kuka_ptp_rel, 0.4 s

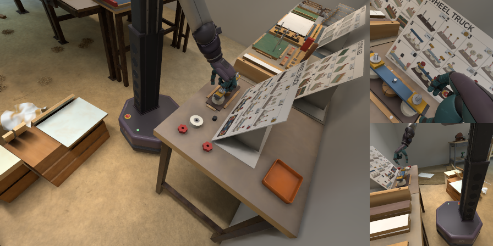R joints 49 76 36 110 -15 -12 -53, 484 -1 942, -3 12 -99, 88 47 3, 51, tips 15 14 124, 23 80 125, 6 80 125, -10 40 66, -21 39 60. Torso joints 927. Base. Camera 794 -558 1412, -39 49 -78, 62 76 17

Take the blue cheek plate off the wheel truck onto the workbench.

PTP_REL {A1 -12.90, A2 2.47, A3 -1.78, A4 2.25, A5 8.22, A6 -12.20, A7 1.70}
SET_torso({t1 1.8})
